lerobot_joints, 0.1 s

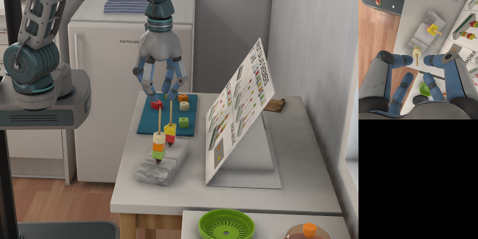R joints 95 -67 13 86 1 81 2, 384 -346 233, 0 -1 -100, 86 -51 1, 39, tips 0 -29 157, 28 0 157, 0 29 157, -28 0 157. Torso joints 543. Base. Camera 337 -1705 810, 6 90 -43, 100 -6 2
{"j1.pos": 95.0, "j2.pos": -67.2, "j3.pos": 12.8, "j4.pos": 85.7, "j5.pos": 1.0, "j6.pos": 81.0, "j7.pos": 2.2, "grip.pos": 24, "thumb_x.pos": 0.0, "thumb_y.pos": -28.7, "thumb_z.pos": 157.1, "index_x.pos": 28.4, "index_y.pos": 0.0, "index_z.pos": 157.0, "middle_x.pos": 0.0, "middle_y.pos": 29.0, "middle_z.pos": 157.3, "ring_x.pos": -28.3, "ring_y.pos": 0.0, "ring_z.pos": 157.1, "t1.pos": 542.5, "forward.pos": 0.0, "left.pos": 0.0, "turn_left.pos": 0.0}

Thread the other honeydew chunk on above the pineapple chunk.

{"j1.pos": 92.3, "j2.pos": -69.3, "j3.pos": 10.0, "j4.pos": 85.3, "j5.pos": 1.0, "j6.pos": 84.3, "j7.pos": -8.4, "grip.pos": 24, "thumb_x.pos": 0.0, "thumb_y.pos": -28.2, "thumb_z.pos": 157.1, "index_x.pos": 27.9, "index_y.pos": 0.0, "index_z.pos": 157.0, "middle_x.pos": 0.0, "middle_y.pos": 28.7, "middle_z.pos": 158.1, "ring_x.pos": -27.7, "ring_y.pos": 0.0, "ring_z.pos": 157.1, "t1.pos": 542.5, "forward.pos": 0.0, "left.pos": 0.0, "turn_left.pos": 0.0}
